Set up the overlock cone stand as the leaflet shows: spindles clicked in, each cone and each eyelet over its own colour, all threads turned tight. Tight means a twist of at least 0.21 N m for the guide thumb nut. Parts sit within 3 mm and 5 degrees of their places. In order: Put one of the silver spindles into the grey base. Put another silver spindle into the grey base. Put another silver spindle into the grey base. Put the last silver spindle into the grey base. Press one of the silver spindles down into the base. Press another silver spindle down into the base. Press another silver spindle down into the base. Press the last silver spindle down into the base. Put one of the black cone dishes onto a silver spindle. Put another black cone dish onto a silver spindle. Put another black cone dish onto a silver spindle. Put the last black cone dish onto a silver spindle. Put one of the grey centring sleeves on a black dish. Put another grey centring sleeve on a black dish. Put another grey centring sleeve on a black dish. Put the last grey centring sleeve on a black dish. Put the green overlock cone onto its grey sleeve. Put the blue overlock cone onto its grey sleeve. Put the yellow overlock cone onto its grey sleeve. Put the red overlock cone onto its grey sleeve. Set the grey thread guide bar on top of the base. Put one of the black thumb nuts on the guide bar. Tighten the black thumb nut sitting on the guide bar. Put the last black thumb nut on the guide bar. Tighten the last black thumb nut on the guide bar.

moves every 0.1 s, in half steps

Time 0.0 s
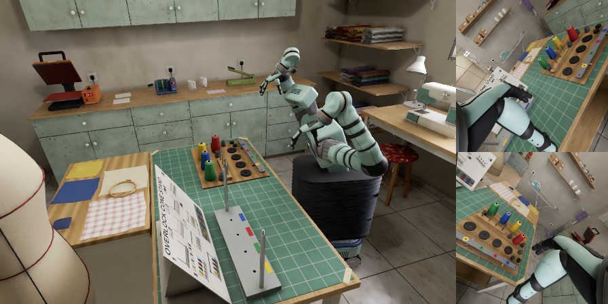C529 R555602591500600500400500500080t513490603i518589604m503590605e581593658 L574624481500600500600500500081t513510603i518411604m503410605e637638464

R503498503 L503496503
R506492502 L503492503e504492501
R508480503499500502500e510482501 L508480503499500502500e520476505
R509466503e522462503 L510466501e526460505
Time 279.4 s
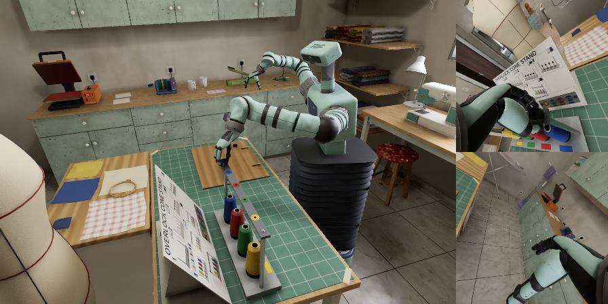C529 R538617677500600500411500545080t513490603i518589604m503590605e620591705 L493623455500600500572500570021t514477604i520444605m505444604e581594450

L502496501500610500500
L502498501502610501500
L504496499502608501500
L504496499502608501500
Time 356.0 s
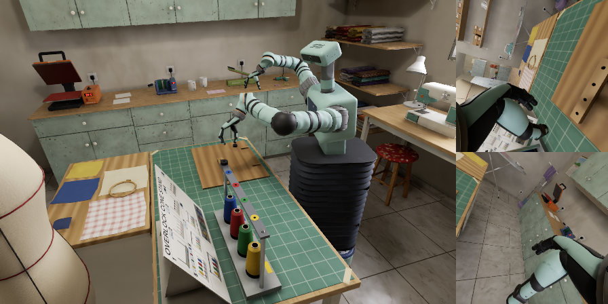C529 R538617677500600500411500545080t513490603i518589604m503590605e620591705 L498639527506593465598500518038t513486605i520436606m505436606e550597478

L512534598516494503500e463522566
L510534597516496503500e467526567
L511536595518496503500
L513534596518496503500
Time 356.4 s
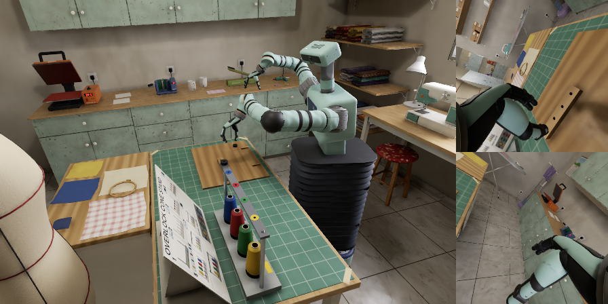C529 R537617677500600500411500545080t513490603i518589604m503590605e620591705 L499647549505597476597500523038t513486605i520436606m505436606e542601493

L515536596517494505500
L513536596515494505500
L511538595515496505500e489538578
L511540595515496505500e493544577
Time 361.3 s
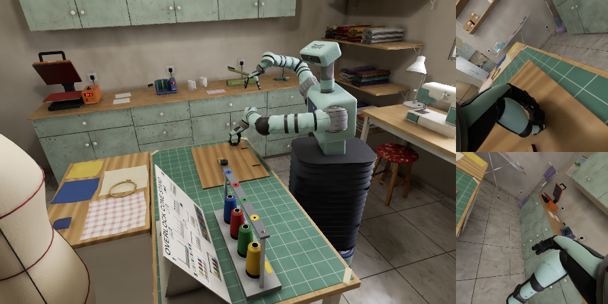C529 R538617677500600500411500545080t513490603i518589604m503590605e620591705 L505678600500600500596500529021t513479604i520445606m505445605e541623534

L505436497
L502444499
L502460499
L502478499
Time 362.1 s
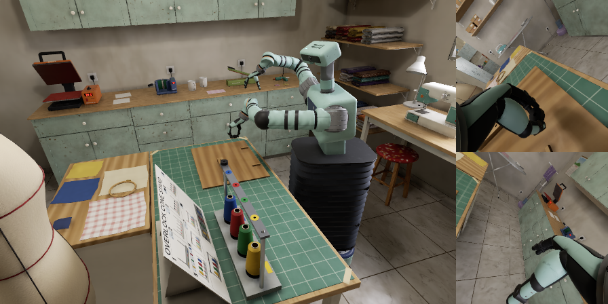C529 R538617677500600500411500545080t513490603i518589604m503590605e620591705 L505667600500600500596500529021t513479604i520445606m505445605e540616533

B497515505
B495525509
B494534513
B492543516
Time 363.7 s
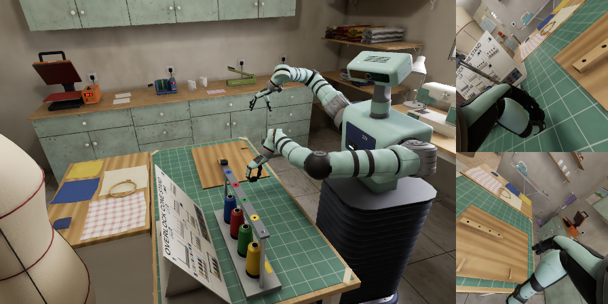C529 R539617571500600501403500526080t513490603i518589604m503590605e614591617 L524667489500600500587500549021t513479604i520445606m505445605e572616432

B497518506
B499508503
hold
L500498504t500493498
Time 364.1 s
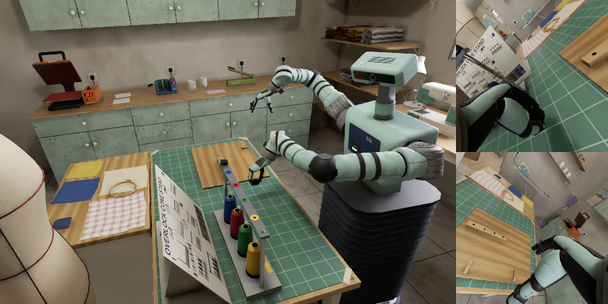C529 R540617566500600501403500524080t513490603i518589604m503590605e614591612 L525667484500600500587500550021t513479604i520445606m505445605e574616426

hold
hold
hold
hold
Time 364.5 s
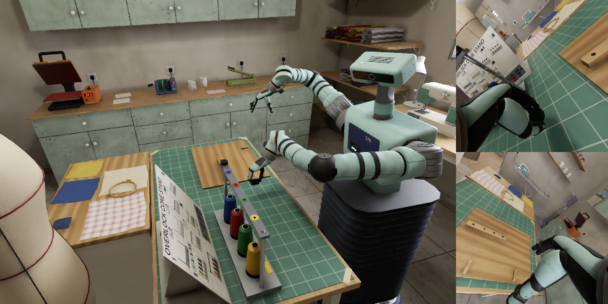C529 R540617566500600501403500524080t513490603i518589604m503590605e614591612 L526667484500600500587500550021t512479604i520445606m505445605e574615426

hold
hold
L501480487500496500500
L500462468502492501500t500492498i500505498
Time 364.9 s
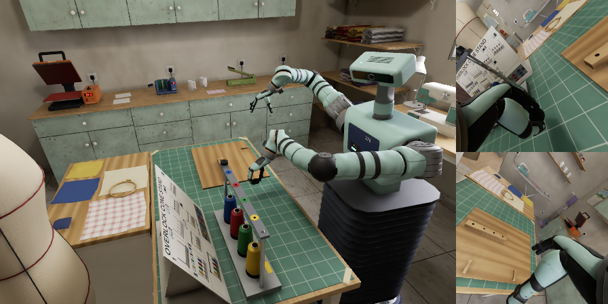C529 R540617566500600500403500524080t513490603i518589604m503590605e614591612 L525664482500600500586500551021t512479604i520445606m505445605e574614425

L499448442502488501500
L497440420500482500500
L496438410500476500500t501490498i499505499m500504499
L494440405498472499500t502489498
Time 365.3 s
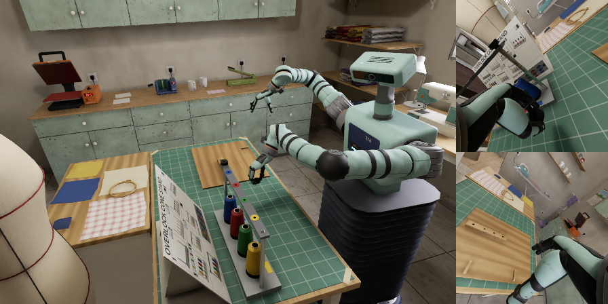C529 R540617566500600500403500524080t513490603i518589604m503590605e614591612 L525654467499600501579500562021t511479604i520446605m505445605e575605413

L494442402498470499500
L494442402500470500500i499506498m500505498
L495444403500468500500e519464454
L494446402498466499500
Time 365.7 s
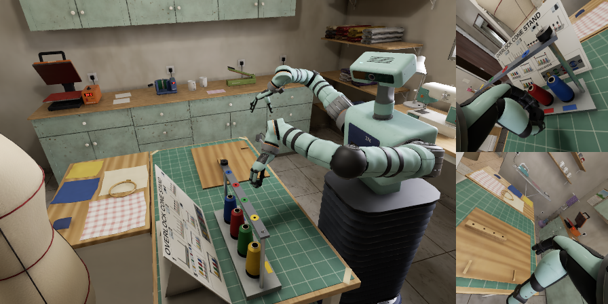C529 R540617566500600500403500524080t513490603i518589604m503590605e614591612 L523640444500600501560500580021t512478604i520446605m505445605e580595401

L494448402498466499500
L494448402498466499500
L495448400500466500500e525456475
L495448400500466500500t502491498i499505499m500504499
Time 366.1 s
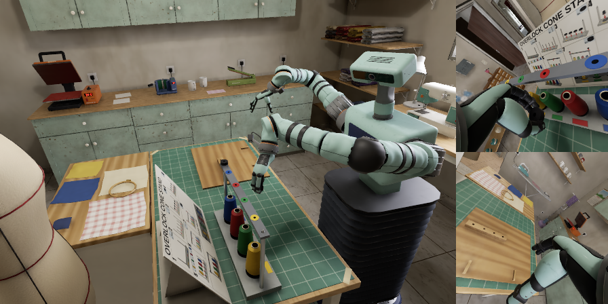C529 R540617566500600500403500524080t513490603i518589604m503590605e614591612 L522631424500600500540500592021t512478604i520446605m505445605e586586394

R504496498 L496450401498466499500t502492498m500503499
L495452400497466501500t501493498i499504499e522468490
L493452399499468502500t501492498i499505499
L495454400500470500500t501491498m500504499
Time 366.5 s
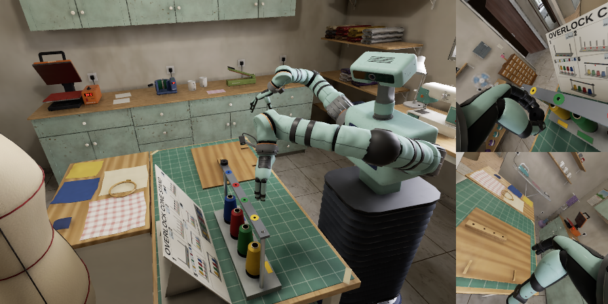C529 R540617566500600500403500524080t513490603i518589604m503590605e614591612 L520619400500600501513499599021t513479604i520445605m505445605e591579391

L494460398500470500500t501489498i499506499
L494464398499472502500
L495476403497476501500i499506498m500505498
L497492413497482501500
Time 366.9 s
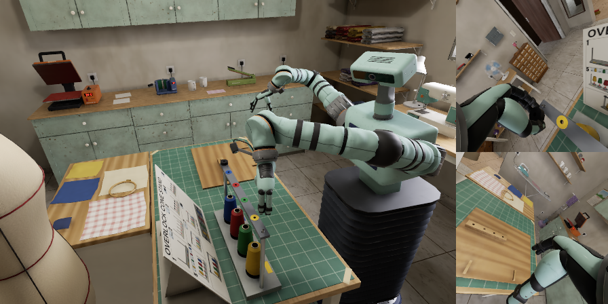C529 R540617566500600500403500524080t513490603i518589604m503590605e614591612 L519613380500600501494499600021t512478604i520445606m506444605e592579390

L498508439497488501500
L499520465497492501500
L501514487t501491498i499505499m500503499
L504504498500500500500t501493498i499504499
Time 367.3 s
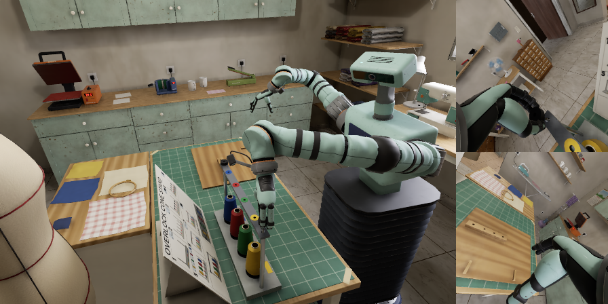C529 R540617566500600500403500524080t513490603i518589604m503590605e614591612 L519616371500600500487500599021t512478604i520445605m506445605e591582389

hold
hold
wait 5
L504498500
hold
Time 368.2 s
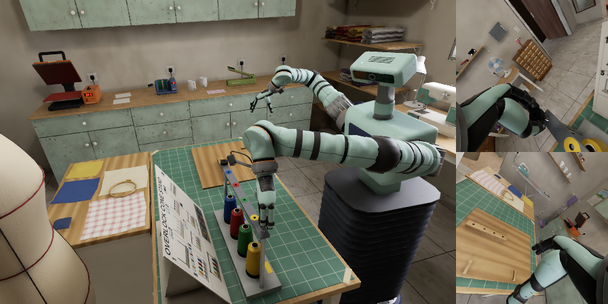C529 R540617566500600500403500524080t513490603i518589604m503590605e614591612 L519617371500600500488500599021t512479604i520445605m506445605e591582388

L504498500
hold
hold
L503504499
L503510499
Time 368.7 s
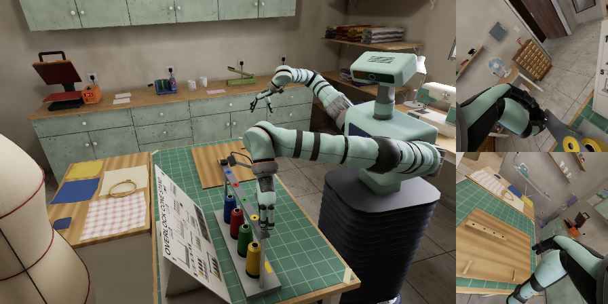C529 R540617566500600500403500524080t513490603i518589604m503590605e614591612 L519618371500600500488500599021t512479604i520445605m506445605e591582388

L502514497
L502514497
L504510498
L503506499
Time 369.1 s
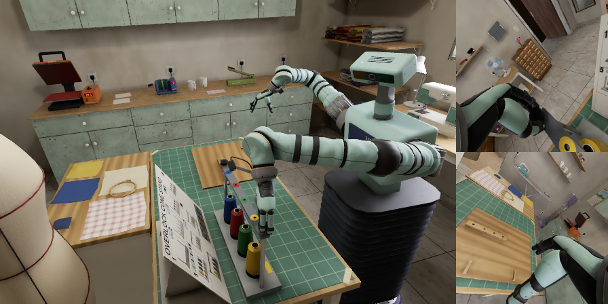C529 R540617566500600500403500524080t513490603i518589604m503590605e614591612 L519621371500600500488500599021t512479604i520445605m506445605e591584387

L503506499
L503506499
hold
hold
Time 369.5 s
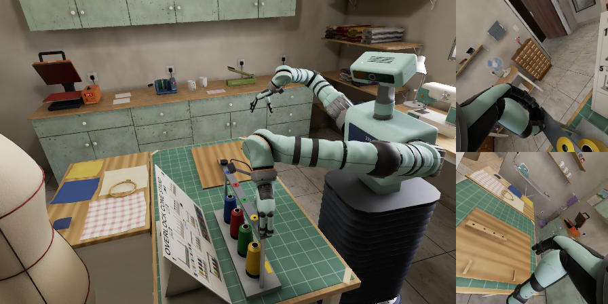C529 R540617566500600500403500524080t513490603i518589604m503590605e614591612 L519622371500600500488500599021t513479604i520445605m506444605e591585387

hold
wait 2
L504498500500546500500
L503498502500592500500
L504498500502606501500
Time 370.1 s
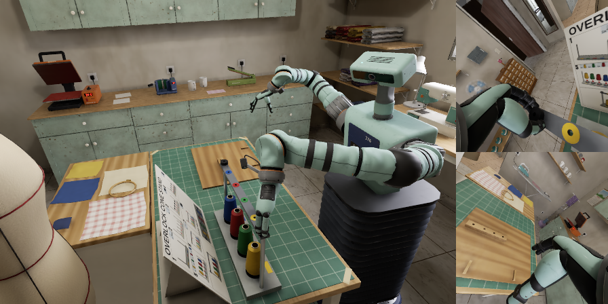C529 R540617566500600500403500524080t513490603i518589604m503590605e614591612 L519622371500600500532500595021t513478604i520445605m506444605e597585378

L504498500502606501500t501492499i499506499m499505499
L503498502502608501500t501491498i499507498
L502498504500610500500
L503498502500608500500m500506498
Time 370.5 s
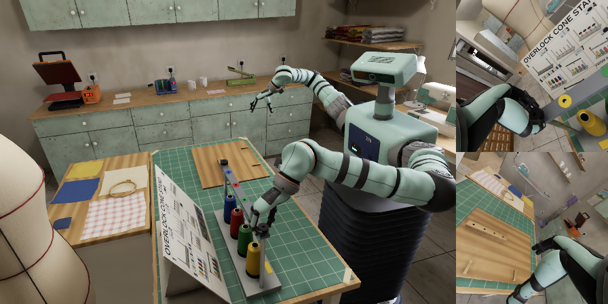C529 R540617566500600500403500524080t513490603i518589604m503590605e614591612 L519622371500600499591500541020t513477604i520445605m505444606e610592364

L503498502503608499500t500491498
L503498502503608499500
L503496502502608501500
L503496502500608500500
